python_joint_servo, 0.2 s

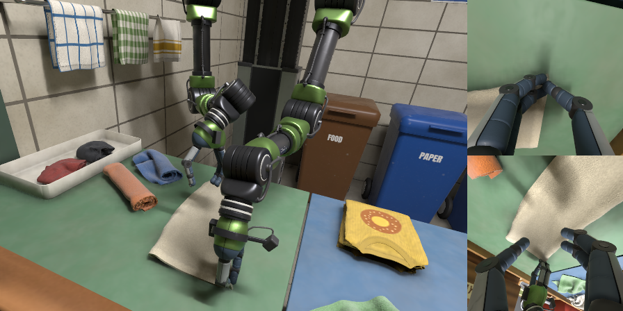R joints -43 1 111 -48 -87 -104, 476 6 917, 29 7 -95, -77 61 -20, 49, tips 0 -34 146, 12 33 147, -12 32 147. L joints -8 20 75 -10 -55 -165, 656 151 825, 0 0 -100, 100 7 0, 0, tips 0 5 145, 12 -6 148, -12 -2 146. Torso joints 656. Base. Camera 1011 264 1273, -86 -29 -43, -36 93 8
right.servo_j([-0.749, 0.014, 1.941, -0.834, -1.522, -1.813])
right.gripper.move(0.049)
right.move_thumb(0.000, -0.034, 0.146)
right.move_index(0.012, 0.033, 0.147)
right.move_middle(-0.012, 0.032, 0.147)
left.servo_j([-0.148, 0.350, 1.302, -0.171, -0.967, -2.878])
left.gripper.move(0.000)
left.move_thumb(0.000, 0.005, 0.145)
left.move_index(0.012, -0.006, 0.148)
left.move_middle(-0.012, -0.002, 0.146)
torso.move(0.656)
base.move(0.000, 0.000, 0.000)

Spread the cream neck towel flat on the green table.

right.servo_j([-0.664, 0.091, 1.862, -0.727, -1.420, -2.034])
right.gripper.move(0.050)
right.move_thumb(0.000, -0.035, 0.145)
right.move_middle(-0.012, 0.033, 0.146)
left.move_thumb(0.000, -0.006, 0.140)
left.move_index(0.012, 0.005, 0.143)
left.move_middle(-0.012, 0.006, 0.143)
